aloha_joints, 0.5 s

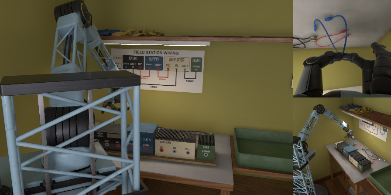R joints 12 43 -24 97 59 19 -129, 798 -405 165, 47 -23 -85, 61 79 12, 0, tips 0 -10 157, 30 95 176, 0 7 158, -30 108 171. Torso joints 537. Base. Camera -719 98 636, 88 -40 -24, -41 -91 1
[0.206, 0.743, -0.426, 1.701, 1.033, 0.324, -2.254, 0.00, 0.000, -0.010, 0.157, 0.030, 0.095, 0.176, 0.000, 0.007, 0.158, -0.030, 0.108, 0.171, 0.537, 0.000, 0.000, 0.000]

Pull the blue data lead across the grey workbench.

[0.101, 0.961, -0.535, 1.474, 0.893, 0.626, -1.948, 0.00, 0.000, 0.011, 0.141, 0.030, 0.095, 0.176, 0.000, -0.025, 0.132, -0.030, 0.108, 0.171, 0.536, 0.000, 0.000, 0.000]
